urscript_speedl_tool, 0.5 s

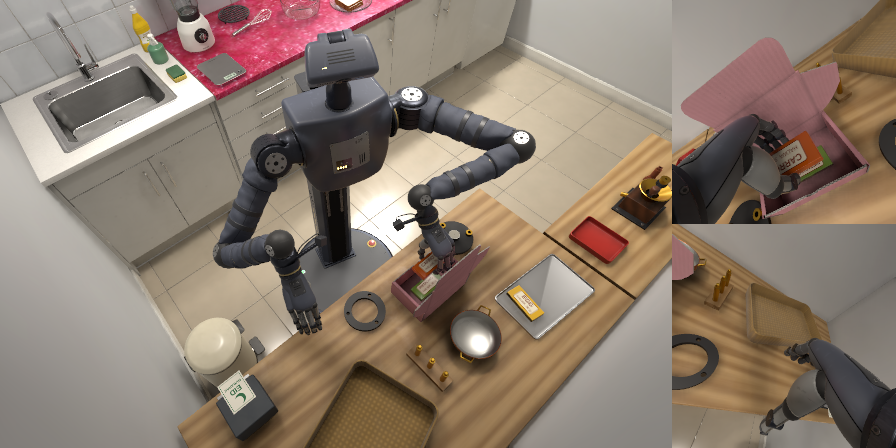R -127 1036 433, 0 100 0, 40 0 -91, 96, tips 15 -12 123, 21 106 124, 4 106 125, -13 107 122, -28 104 102. L 228 1080 588, -8 99 -6, -63 0 78, 46, tips 15 -15 124, 22 -76 125, 4 -76 125, -12 -76 122, -27 -73 109. Base. Camera 1220, -4 82 57, 100 5 0

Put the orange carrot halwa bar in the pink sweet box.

speedl(in_tool([0.000, 0.000, 0.000, 0.00, 0.00, 0.00]), a=5) # right
rq_move(0) # right
set_thumb([0.000, 0.000, 0.000]) # right
set_index([0.000, 0.000, 0.000]) # right
set_middle([0.000, 0.000, 0.000]) # right
set_ring([0.000, 0.000, 0.000]) # right
set_little([0.000, 0.000, 0.000]) # right
speedl(in_tool([0.005, -0.003, 0.023, 0.00, 0.00, 0.00]), a=5) # left
rq_move(172) # left
set_thumb([0.000, 0.000, 0.000]) # left
set_index([0.000, 0.000, 0.000]) # left
set_middle([0.000, 0.000, 0.000]) # left
set_ring([0.000, 0.000, 0.000]) # left
set_little([0.000, 0.000, 0.000]) # left
set_base([0.000, 0.000, 0.000])
